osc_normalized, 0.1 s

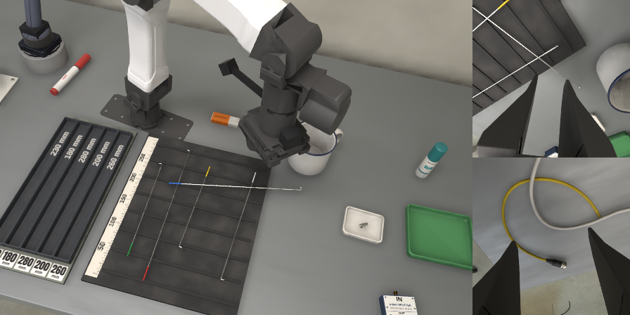R 399 -294 117, -4 3 -100, 2 100 3, 75. L 110 565 122, 2 3 -100, -77 64 0, 28. Camera 576 665 735, -55 -16 -82, -37 93 7

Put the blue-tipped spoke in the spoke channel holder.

[0.000, 0.000, 0.000, 0.000, 0.000, 0.000, -1.00, 0.024, -0.011, -0.018, -0.004, -0.002, 0.110, 0.24]
